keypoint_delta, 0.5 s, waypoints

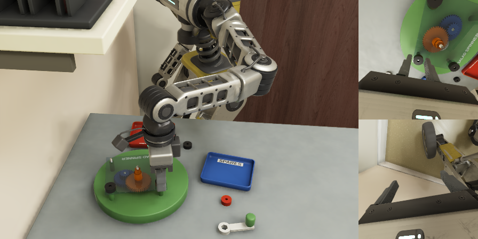R -88 1073 1535, 0 100 0, 45 0 -89, 110. L -41 615 628, 0 100 0, -13 0 99, 33. Base. Camera 1532, 0 58 82, 100 0 0

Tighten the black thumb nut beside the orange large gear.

L500500500504500467496500533
